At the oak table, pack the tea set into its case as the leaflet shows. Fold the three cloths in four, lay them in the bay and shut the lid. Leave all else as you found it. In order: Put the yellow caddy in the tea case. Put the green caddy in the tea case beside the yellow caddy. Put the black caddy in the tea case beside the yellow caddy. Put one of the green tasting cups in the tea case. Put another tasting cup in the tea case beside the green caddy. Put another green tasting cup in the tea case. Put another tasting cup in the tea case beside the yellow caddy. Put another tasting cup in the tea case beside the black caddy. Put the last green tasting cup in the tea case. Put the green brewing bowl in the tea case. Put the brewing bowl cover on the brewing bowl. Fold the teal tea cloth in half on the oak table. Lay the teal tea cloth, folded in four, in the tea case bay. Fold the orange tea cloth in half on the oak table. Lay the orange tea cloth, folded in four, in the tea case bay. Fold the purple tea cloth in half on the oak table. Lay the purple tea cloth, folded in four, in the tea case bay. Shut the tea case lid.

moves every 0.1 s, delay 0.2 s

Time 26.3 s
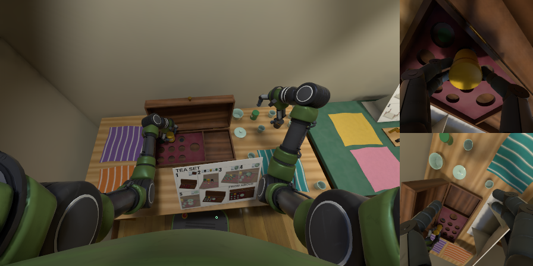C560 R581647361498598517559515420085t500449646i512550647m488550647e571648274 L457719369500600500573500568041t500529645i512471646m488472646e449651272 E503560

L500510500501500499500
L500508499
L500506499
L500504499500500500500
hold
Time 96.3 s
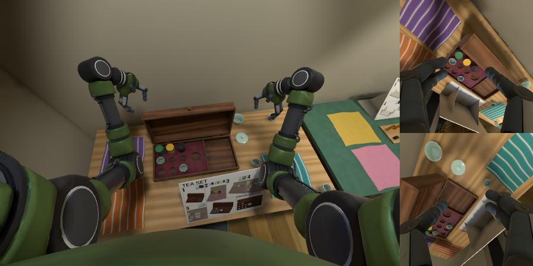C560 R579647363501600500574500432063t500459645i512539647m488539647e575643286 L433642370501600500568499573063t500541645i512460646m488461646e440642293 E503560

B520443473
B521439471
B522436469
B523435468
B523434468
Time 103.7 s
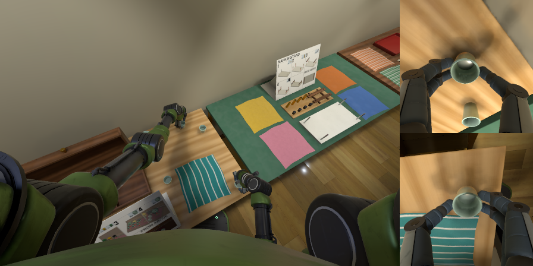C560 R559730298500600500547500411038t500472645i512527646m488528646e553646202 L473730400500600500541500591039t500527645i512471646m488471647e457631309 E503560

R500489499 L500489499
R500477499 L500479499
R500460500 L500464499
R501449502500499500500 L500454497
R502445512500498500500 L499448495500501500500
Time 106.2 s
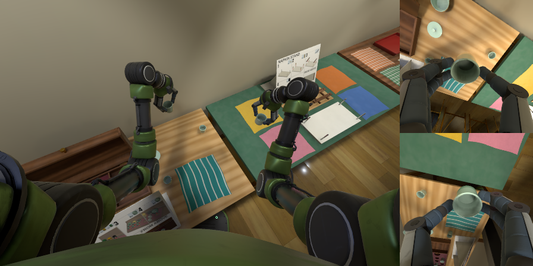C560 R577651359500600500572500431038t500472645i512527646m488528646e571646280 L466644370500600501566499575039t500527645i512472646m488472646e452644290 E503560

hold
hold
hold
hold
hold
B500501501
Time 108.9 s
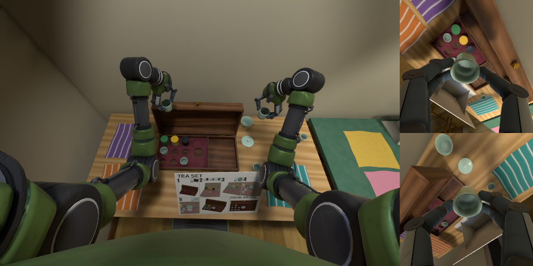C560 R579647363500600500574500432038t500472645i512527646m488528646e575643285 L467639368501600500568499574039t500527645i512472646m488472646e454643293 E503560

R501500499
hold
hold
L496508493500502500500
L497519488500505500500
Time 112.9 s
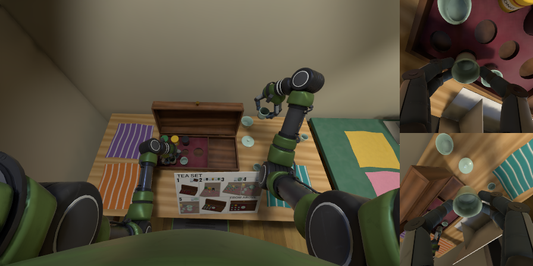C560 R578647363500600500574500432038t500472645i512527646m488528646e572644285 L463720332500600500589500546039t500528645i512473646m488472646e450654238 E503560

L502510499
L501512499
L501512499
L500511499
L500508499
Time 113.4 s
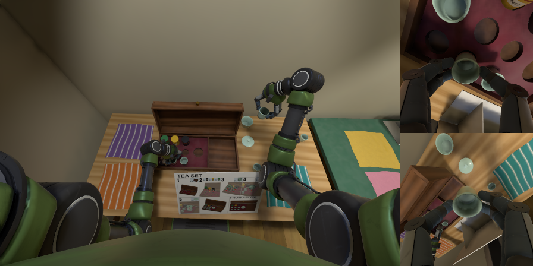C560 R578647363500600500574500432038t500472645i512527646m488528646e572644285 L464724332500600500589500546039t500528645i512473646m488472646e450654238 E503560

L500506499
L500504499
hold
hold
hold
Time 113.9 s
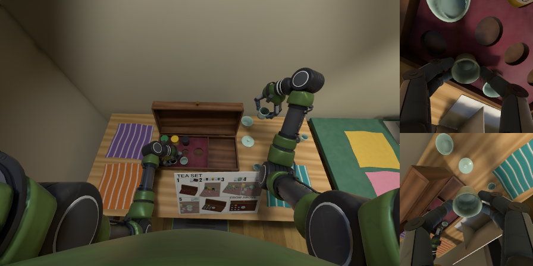C560 R578647363500600500574500432038t500472645i512527646m488528646e572644285 L464727332500600500589500546039t500528645i512473646m488472646e450654239 E503560

Lt500494499i500505499m500505499
Lt500498500i500502500m500502500
Lt500501500i500499500m500499500
Lt500502500i500498500m500498500
Lt500503500i500496500m500496500
hold
Lt500503500i500498500m500498500
hold
Li500499500
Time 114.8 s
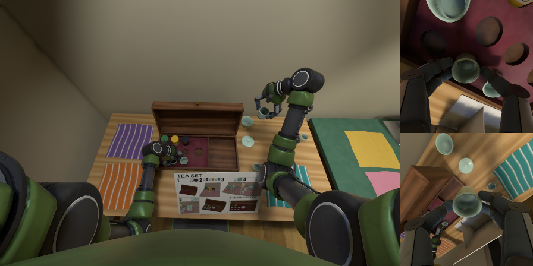C560 R578647363500600500574500432038t500472645i512527646m488528646e572644285 L464727332500600500589500546046t500532646i512469646m488469646e450654239 E503560

Lm500499500
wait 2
R492502499500499500500 L499489499
R483505498500497500500 L499477500
R470510498500495500500 L499461502
R461513498500493500500 L499450505
R456515498500493500500 L498444509
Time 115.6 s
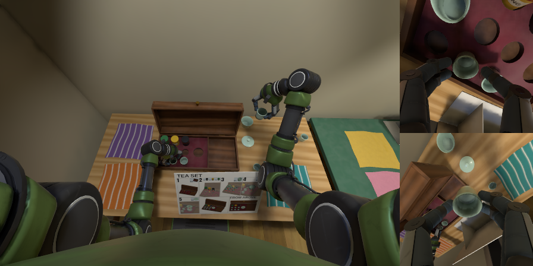C560 R575648363500600500575500434038t500472645i512527646m488528646e571644284 L464723332500600500589500546049t500533646i512468646m488468646e450654238 E503560

R454515498500492500500 L495443514
R454515498500492500500 L488446518500498500500
R454516498500492500500 L481448521500496500500
R455516498500492500500 L475451522500495500500
R455516497500492500500 L473451523500495500500
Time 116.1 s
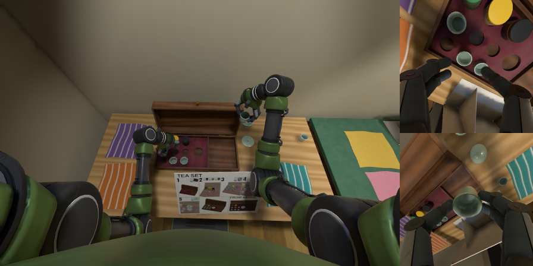C560 R556655362500600500582500443038t500472645i512527646m488528646e564646281 L461699338500600500588500547049t500533646i512468646m488468646e450655242 E503560

R455516497501492501500 L472452524500495500500
R455515497501492501500 L473452524500495500500t500501500i500498500m500499500
R455517496500491501500 L475452525500494500500
R456518495500489500500 L478451526500492500500t500504500i500496500m500497500
R458521493500487500500 L481450527500490500500t500503500m500497500
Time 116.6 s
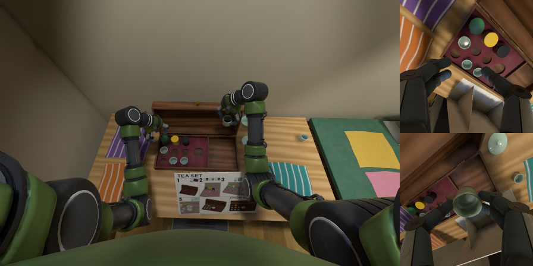C560 R536663362500600500589500454038t500472645i512527646m488528646e558648278 L450678348500600500585499553050t500534646i512467646m488467646e448654257 E503560

R459522492500486500500 L484450528500489500500t500504500i500496500m500496500
R459523492500486501500 L486449528500489500500t500503500m500496500
R459522491500485501500 L488450528500489500500t500504500i500496500m500496500
R460522491500485501500 L490456525500490500500
R460523491501485500500 L491464520500492501500m500497500
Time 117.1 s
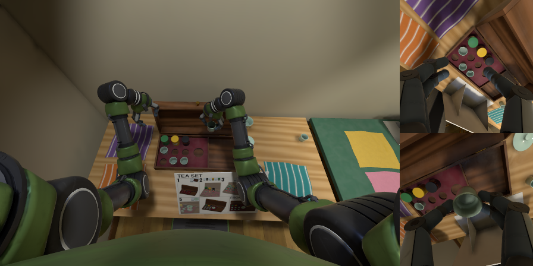C560 R517672359500600500596500472038t500472645i512527646m488528646e553648276 L442656361501600500575499566058t500538646i512463646m488463646e444649277 E503560

R459523491501485500500 L493473514500494501500
R459523491500485500500 L496481509500496500500t500501500m500499500
R459522491500485501500 L499489504
R460522491500485501500 L500495501
R460523491500484501500
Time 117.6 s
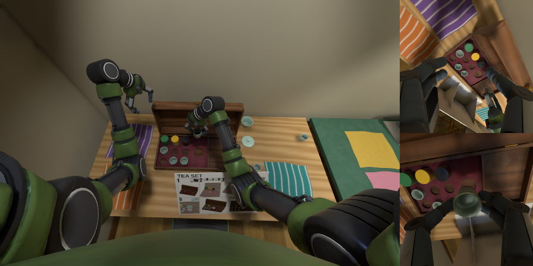C560 R499683355501600500600499495038t500472645i512527646m488528646e547647276 L438642369500600500568500573063t500541646i512461646m488460646e440643291 E503560

R461523491500484501500
R462522491500484501500
R464521491500484500500
R465520491501484500500
R467520491501483500500
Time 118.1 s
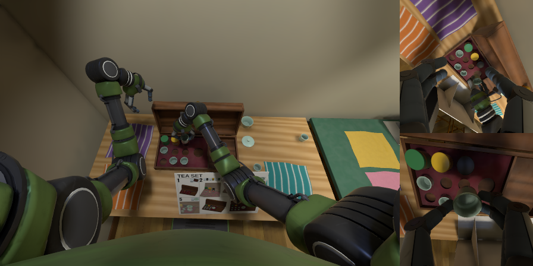C560 R481693352500600500598500519038t500472645i512527646m488528646e540645279 L438642369501600500568500573064t500541646i512461646m488460646e440642292 E503560

R468521490500483501500
R469523491500484501500
R476531492500488501500
R484537494500492500500
R493537496500496500500
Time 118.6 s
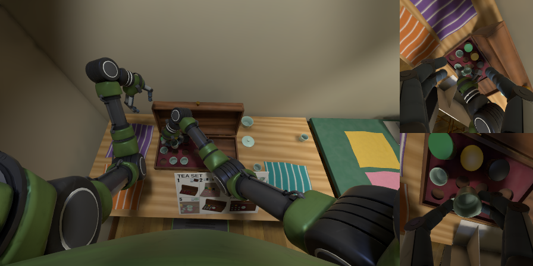C560 R466704348500600500590500543038t500472645i512527646m488528646e532639284 L438642369501600500568499573064t500541646i512461646m488460646e440643292 E503560

R498531498
R501523499
R501515499
R501508499
hold
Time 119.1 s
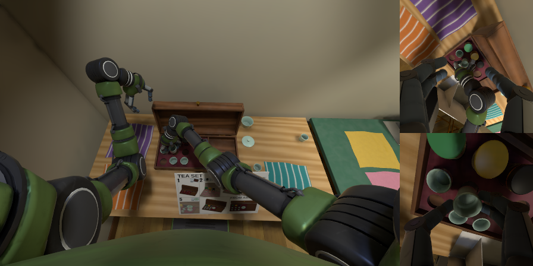C560 R463718347501600500588500548038t500472645i512527646m488528646e526634289 L438642369501600500568499573064t500541646i512461646m488460646e440643292 E503560

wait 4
R502499499 L502499498
R503499499
L502499498
R503498499
hold
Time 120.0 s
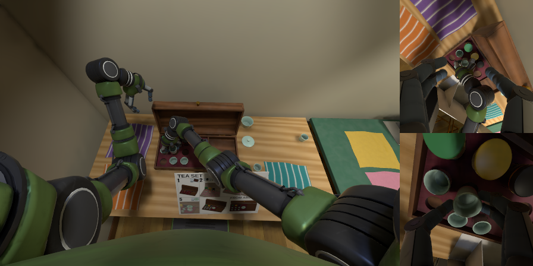C560 R463720347500600500588500548038t500472645i512527646m488528646e526634289 L438642369501600500568499573064t500541646i512461646m488460646e440643292 E503560

hold
hold
R501501499
R502504499
R502508500
R503511501
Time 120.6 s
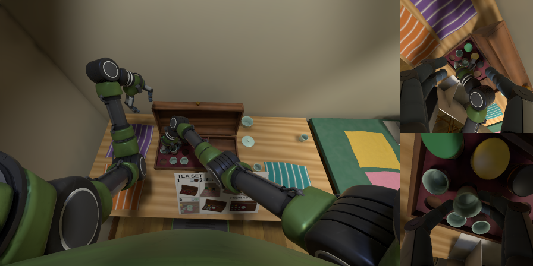C560 R464720347500600500588500548038t500472645i512527646m488528646e526634289 L438642369501600500568499573064t500541646i512461646m488460646e440643292 E503560

R502512501
R502512499
R501510499
R501508498
R501505498
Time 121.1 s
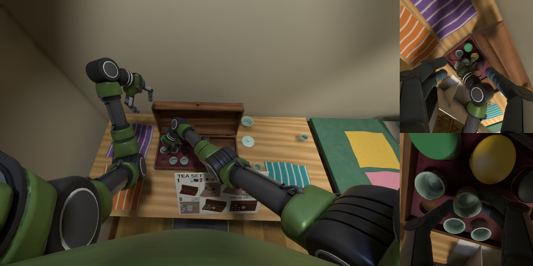C560 R464725348500600500588500548038t500472645i512527646m488528646e524631293 L438642369501600500568499573064t500541646i512461646m488460646e440643292 E503560

R501503498
hold
R501500499
hold
hold
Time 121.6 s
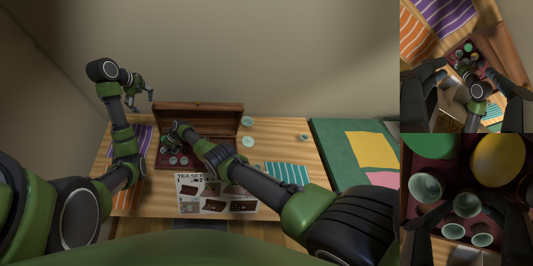C560 R464728348501600500588500548038t500472645i512527647m488528646e523628295 L438642369501600500568499573064t500541646i512461646m488460646e440643292 E503560

hold
Rt500506499i500496499m500494498
Rt500502500i500499500m500498500
Rt500499500i500501500m500501500
Rt500498500i500502500m500502500
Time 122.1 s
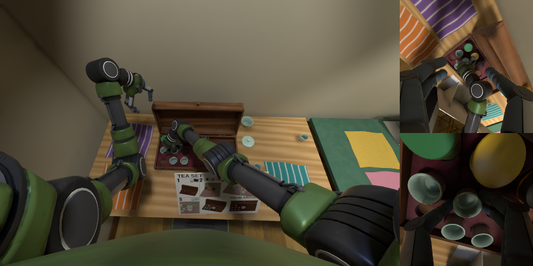C560 R464728348500600500588500548038t500472645i512527647m488528646e522627296 L438642369501600500568499573064t500541646i512461646m488460646e440643292 E503560

Rt500497500i500503500m500503500
Rt500497500i500503500m500503500
hold
Ri500502500
Rt500498500
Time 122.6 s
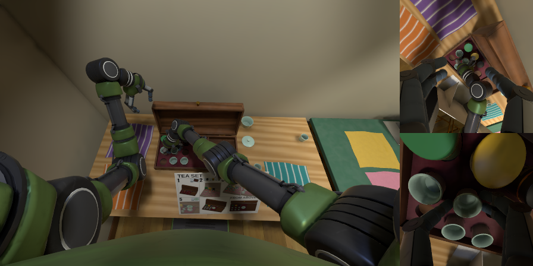C560 R464728348500600500588500548046t500468645i512531647m488531646e522627295 L438642369501600500568499573064t500541646i512461646m488460646e440643292 E503560

hold
Ri500501500
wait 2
R502498498
R503495497
R503486497
R502475498
R502460498
R503449498
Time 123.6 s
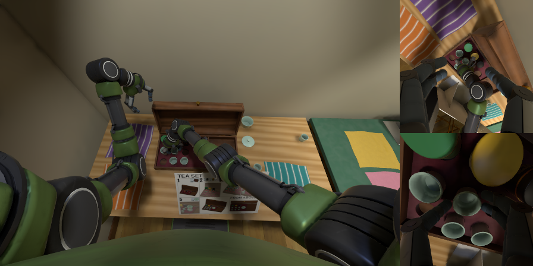C560 R464726348500600500588500548048t500467645i512532647m488532646e524630293 L438642369501600500568499573064t500541646i512461646m488460646e441643291 E503560

R507443500500502500500
R514443502500506500500
R525451504500512500500
R534461506500517500500
R541468508499520500500
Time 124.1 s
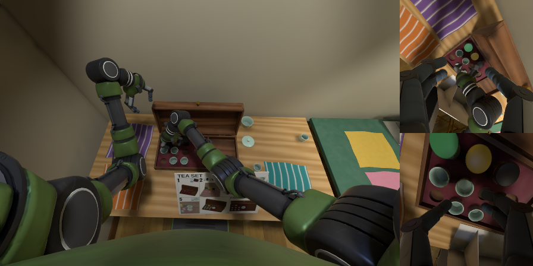C560 R466706348500600501589500546048t500467645i512532647m488532646e531639285 L438642369501600500568499573064t500541646i512461646m488460646e440643292 E503560

R543470509499521500500
R546470509500521500500
R549470509500521500500
R551470509500520500500
R552469509500520500500
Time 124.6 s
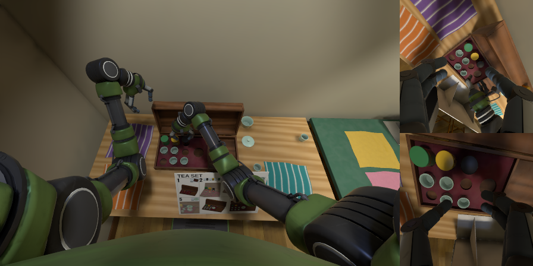C560 R483690352500600500598500519048t500467645i512532647m488532646e541645279 L438642369501600500568499573064t500541646i512461646m488460646e440643292 E503560

R553469509500519499500
R554470508500519499500
R553470508500519499500
R553470508500519500500
R552470508500519500500
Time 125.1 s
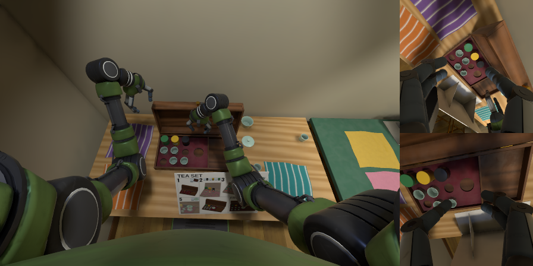C560 R506677357500600500599500488048t500467645i512532647m488532646e549648276 L438642369501600500568499573064t500541646i512461646m488460646e440643292 E503560

R553470508500519500500t500499500i500501500m500502500
R554472507500517499500
R555474505500515499500t500497500i500503500m500503500
R557477503500513499500
R558478502500512500500t500496500i500504500m500503500
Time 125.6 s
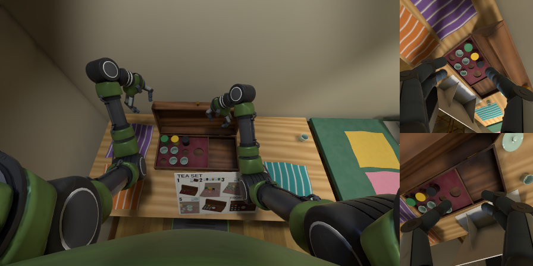C560 R529664361499600500592501460050t500466645i512533647m488533646e556648277 L438642369501600500568499573064t500541646i512461646m488460646e440643292 E503560

R558480501500511500500
R558480500500510500500t500496500i500504500m500504500
R558481500500510499500
R557481500500510499500i500503500m500503500
R550483500500509499500
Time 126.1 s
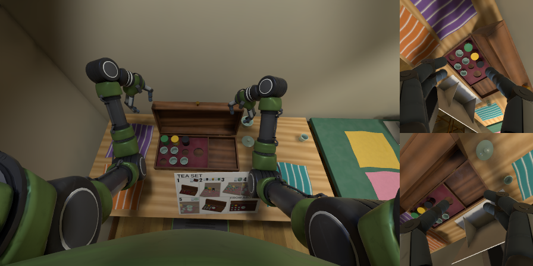C560 R554654362499600501583501444057t500462645i512537647m488536646e563646280 L438642369501600500568499573064t500541646i512461646m488460646e440643292 E503560

R541486499500507500500t500499500m500502500
R530490499500505500500
R520493499500504500500
R511496499
hold
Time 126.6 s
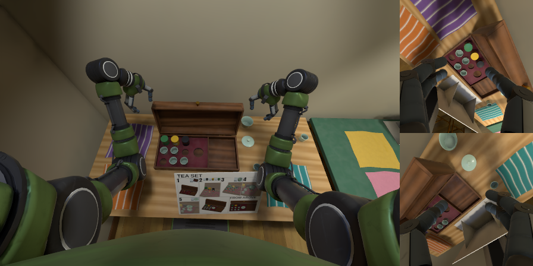C560 R573648363499600501576501434062t500460645i512539647m488539646e571644284 L438642369501600500568500573064t500541646i512461646m488460646e440643292 E503560

hold
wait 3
R499499499
hold
hold
hold
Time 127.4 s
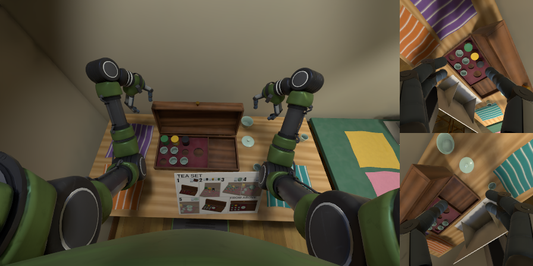C560 R577647363500600501574501432063t500460645i512539647m488540646e572644284 L438642369500600500568500573064t500541646i512461646m488460646e440643292 E503560

B500499499
B502494495
R500500499 B506486488
B510476478
B513466469
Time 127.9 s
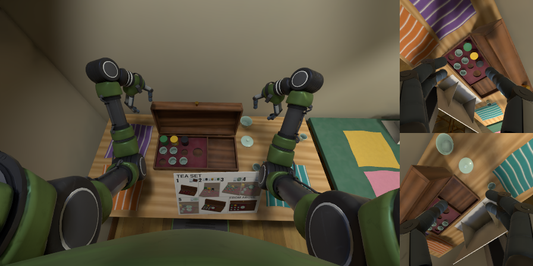C560 R578646363500600501574500432063t500460645i512539647m488540646e573644285 L439642369501600500568499573064t500541646i512461646m488460646e440643292 E503560

B516457461
B518450454
R503500498500500500500 L503498498 B520444448
B522439444
B523437442
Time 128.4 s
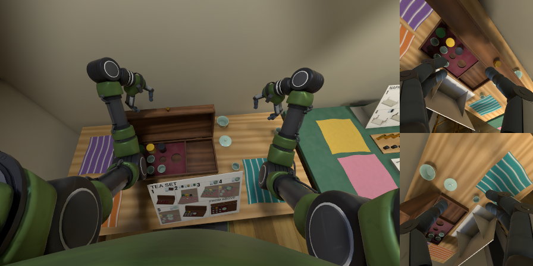C560 R578647363500600500574501432063t500460645i512539647m488540646e569643284 L439642369501600500568500573064t500541646i512461646m488460646e437642289 E503560

B522436441
B522436441
B522438443
B521442446
B518447451
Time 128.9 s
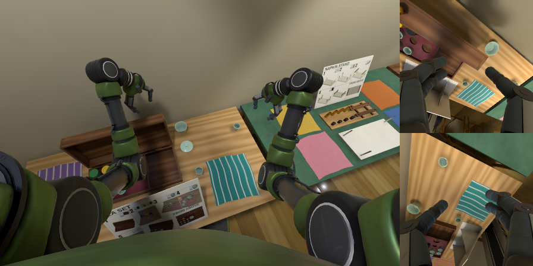C560 R577647362500600500574500432063t500460645i512539647m488540646e567644284 L438642368500600500568500573064t500541646i512461646m488460646e435643288 E503560

B516454458
B514463466
B511472474
B507482482
B504492491
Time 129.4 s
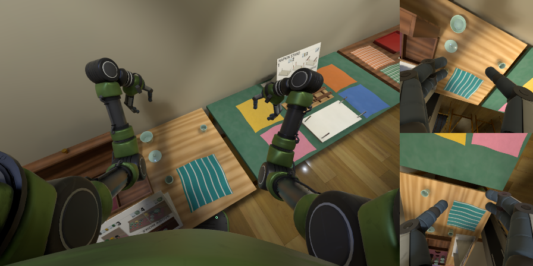C560 R576647362499600500574501432063t500460645i512539647m488540646e568644284 L437642368500600500568500573064t500541646i512461646m488460646e436643290 E503560

hold
hold
hold
hold
hold
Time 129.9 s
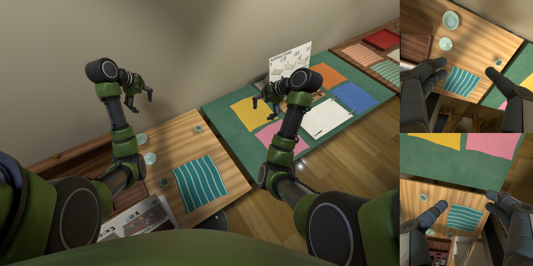C560 R577647363500600500574500433063t500460645i512539647m488540646e573644284 L438642368501600500568499573064t500541646i512461646m488460646e440643292 E503560

L510505502
L517513504
L528524507
L535531509
L541535511
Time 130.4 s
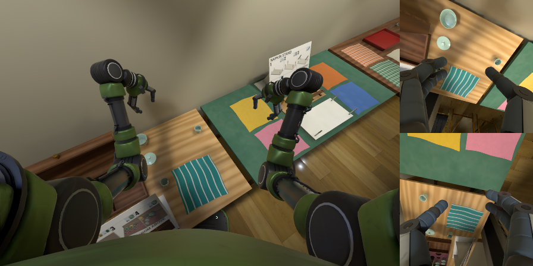C560 R577647363500600500574500432063t500460645i512539647m488540646e572644284 L441645370500600500568500573064t500541646i512461646m488460646e441643291 E503560

L543536512
L544536512
L544537512500499500500
L544537512
L543536512
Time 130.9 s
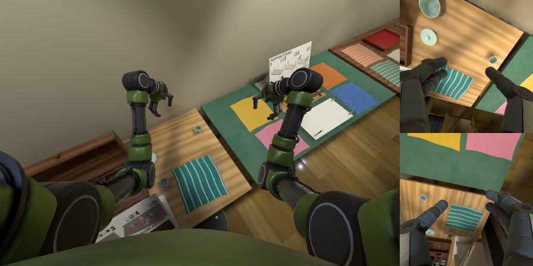C560 R577647363500600500574500432063t500460645i512539647m488540646e572644284 L460660376500600500568500573064t500541646i512461646m488460646e448646287 E503560

L543536512
L543536512
L543536512
L543536512
L543536511
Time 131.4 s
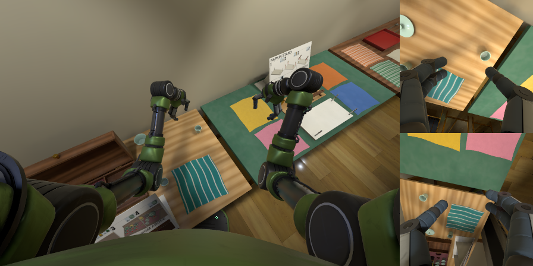C560 R577647363500600500574500432063t500460645i512539647m488540646e572644284 L479677382500600499567501574064t500541646i512461646m488460646e455646286 E503560

L542537512501499500500
L539539511
L533543510
L522549508
L510554506
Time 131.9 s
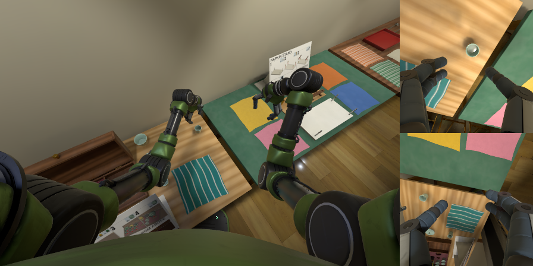C560 R577647363500600500574500432063t500460645i512539647m488540646e572644284 L498694387499600499567501574064t500541646i512461646m488460646e462643291 E503560

L502557503
L498556501
L498549499
L498540499
L499529499
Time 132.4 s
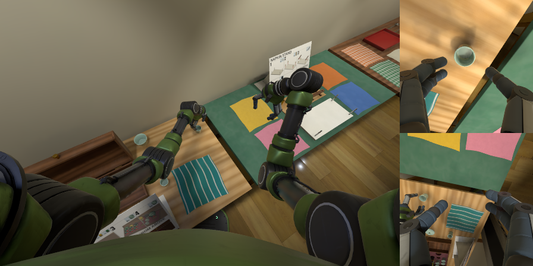C560 R577647363500600500574500432063t500460645i512539647m488540646e572644284 L502719390500600499567501574064t500541646i512461646m488460646e465639296 E503560

L499519499
L499510499
hold
hold
hold
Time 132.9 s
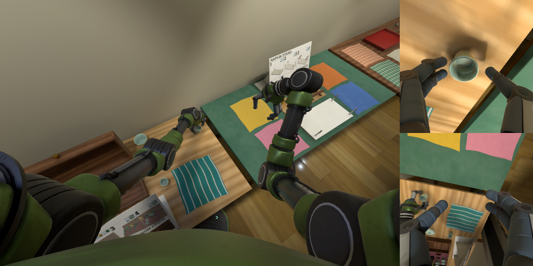C560 R577647363500600500574500432063t500460645i512539647m488540646e572644284 L502730390500600500567500575064t500541646i512461646m488460646e467634303 E503560

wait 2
L498498498
L497498498
hold
L498498498
hold
L499499498
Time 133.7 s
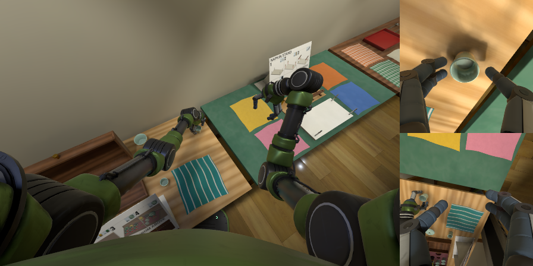C560 R577647363500600500574500432063t500460645i512539647m488540646e572644284 L501730390500600500567500575064t500541646i512461646m488460646e467634303 E503560

hold
Lt500497500i500503500m500503500
Lt500488500i500512500m500512500
hold
Lt500488500i500512500m500512500
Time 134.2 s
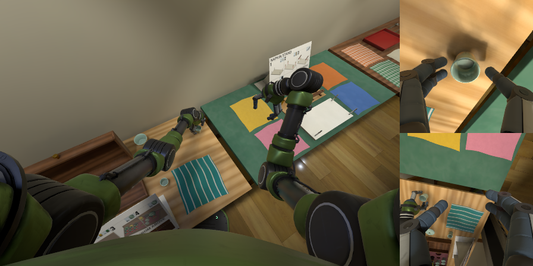C560 R577647363500600500574500432063t500460645i512539647m488540646e572644284 L501730390500600500567500575062t500540646i512462646m488461646e467634302 E503560

Lt500499500i500500501m500501500
Lt500496499i500502500m500502500
Lt500493498i500505499m500504499
Lt500491498i500507499m500506499
Li500507498
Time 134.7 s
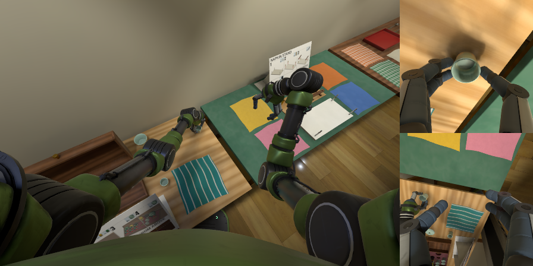C560 R577647363500600500574500432063t500460645i512539647m488540646e572644284 L501730390500600500567500575041t500529645i512470647m488471647e467634302 E503560

Lt500492498i500508498m500507498
hold
hold
R493503495500498500500 L499488499m500506499
R486508491500496500500 L499477499
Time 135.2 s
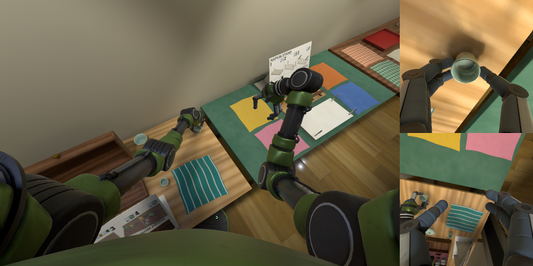C560 R577647363500600500574500432063t500460645i512539647m488540646e572644284 L501730390500600500567500575039t500528645i512472646m488473646e467634302 E503560

R476515486500493500500 L499461498
R470519482500491500500 L497449497
R466521480500489500500 L491444494
R465522479500489500500 L484444491
R464523480500489500500 L476448487
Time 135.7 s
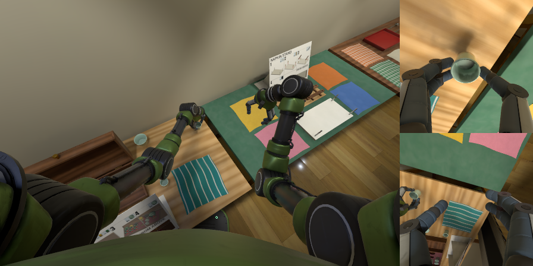C560 R569653358500600500579500439063t500460645i512539647m488540646e569646279 L500716389500600500567500574039t500528645i512472646m488473646e465639296 E503560

R464524480500489500500 L470451484500499500500
R464524480500489500500 L466454483
R465523479500489500500 L466455482
R465523479500489500500 L466454482499499500500
R465523479500489501500 L466454482
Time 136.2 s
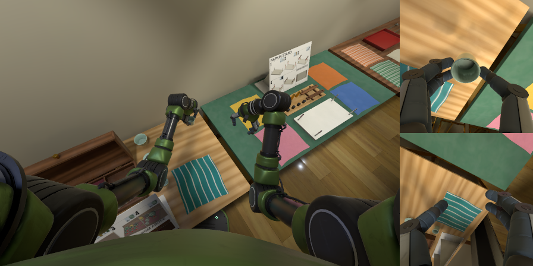C560 R554663350500600500589500454063t500460645i512539647m488540646e563651268 L489694384500600501566499575039t500528645i512472646m488473646e459645286 E503560

R465523480500489501500 L466454482499499500500
R465523480500489501500 L466455482
R465523480500489500500 L465455482500499500500
R465523479500489500500 L464457482500498501500
R465522479500489500500 L460462482
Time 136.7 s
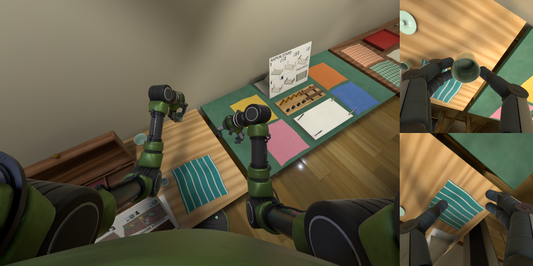C560 R538674341500600500595500469063t500460645i512539647m488540646e560653258 L474674376500600500565499576039t500528645i512472646m488473646e454648282 E503560

R464521480500488501500 L456468482499497500500
R463520481500488501500 L451475482499496500500
R462518481500487500500 L448479482499495500500
R461516481500487500500 L446482482500495500500
R461515482500487500500 L446483482500495500500
